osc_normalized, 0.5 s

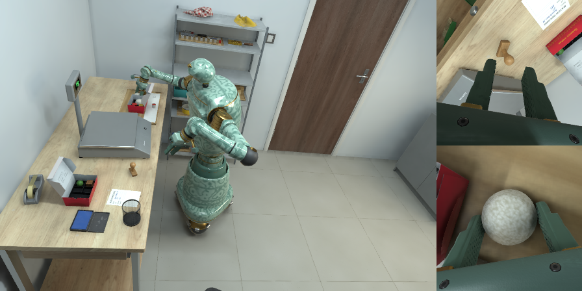R 397 -592 27, 34 6 -94, 19 -98 1, 60. L 432 358 233, 51 -21 -83, 85 22 47, 31. Base. Camera 787 1422 1157, -40 -69 -60, -90 40 15

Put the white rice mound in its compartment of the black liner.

[-0.027, -0.003, 0.159, 0.000, 0.000, 0.000, -0.05, 0.000, 0.000, 0.000, 0.000, 0.000, 0.000, 0.43, 0.000, 0.000, 0.000]
